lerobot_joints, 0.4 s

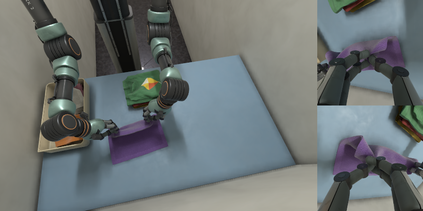R joints 27 -10 73 14 -103 -113, 533 -70 126, -10 38 -92, -49 79 38, 0, tips 0 0 143, 12 0 143, -12 8 147. L joints 16 -8 89 15 -102 -104, 505 102 125, 2 -38 -93, 34 87 -35, 0, tips 0 6 145, 12 -9 145, -12 -7 148. Torso joints 800. Base. Camera 724 96 760, -39 8 -92, 19 98 0
{"right_j1.pos": 26.5, "right_j2.pos": -10.1, "right_j3.pos": 72.5, "right_j4.pos": 14.1, "right_j5.pos": -103.0, "right_j6.pos": -113.0, "right_grip.pos": 0, "right_thumb_x.pos": 0.0, "right_thumb_y.pos": -0.1, "right_thumb_z.pos": 143.1, "right_index_x.pos": 11.5, "right_index_y.pos": -0.3, "right_index_z.pos": 142.6, "right_middle_x.pos": -11.5, "right_middle_y.pos": 8.2, "right_middle_z.pos": 146.9, "left_j1.pos": 15.7, "left_j2.pos": -7.6, "left_j3.pos": 89.0, "left_j4.pos": 15.3, "left_j5.pos": -102.2, "left_j6.pos": -103.9, "left_grip.pos": 0, "left_thumb_x.pos": 0.0, "left_thumb_y.pos": 5.8, "left_thumb_z.pos": 145.1, "left_index_x.pos": 11.5, "left_index_y.pos": -8.6, "left_index_z.pos": 145.5, "left_middle_x.pos": -11.5, "left_middle_y.pos": -7.4, "left_middle_z.pos": 147.7, "t1.pos": 800.5, "forward.pos": 0.0, "left.pos": 0.0, "turn_left.pos": 0.0}

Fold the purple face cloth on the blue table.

{"right_j1.pos": 28.8, "right_j2.pos": -10.9, "right_j3.pos": 67.8, "right_j4.pos": 12.1, "right_j5.pos": -98.7, "right_j6.pos": -112.9, "right_grip.pos": 0, "right_thumb_x.pos": 0.0, "right_thumb_y.pos": 23.2, "right_thumb_z.pos": 126.7, "right_index_x.pos": 11.5, "right_index_y.pos": -13.3, "right_index_z.pos": 134.9, "right_middle_x.pos": -11.5, "right_middle_y.pos": -16.7, "right_middle_z.pos": 133.5, "left_j1.pos": 18.5, "left_j2.pos": -7.5, "left_j3.pos": 84.5, "left_j4.pos": 13.2, "left_j5.pos": -100.2, "left_j6.pos": -105.2, "left_grip.pos": 0, "left_thumb_x.pos": 0.0, "left_thumb_y.pos": -22.6, "left_thumb_z.pos": 126.4, "left_index_x.pos": 11.5, "left_index_y.pos": 11.5, "left_index_z.pos": 134.7, "left_middle_x.pos": -11.5, "left_middle_y.pos": 19.2, "left_middle_z.pos": 133.2, "t1.pos": 800.4, "forward.pos": -0.1, "left.pos": 0.0, "turn_left.pos": 0.0}
